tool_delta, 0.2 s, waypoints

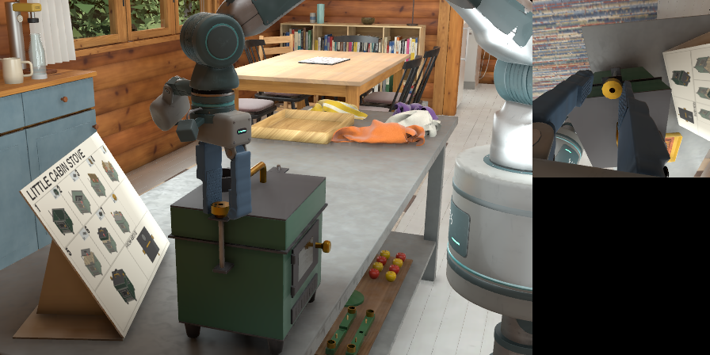R -79 335 966, -1 100 0, -73 0 69, 44. Base. Camera 590, 0 29 96, 100 0 0

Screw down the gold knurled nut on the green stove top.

R500500500500500500501 B500500500
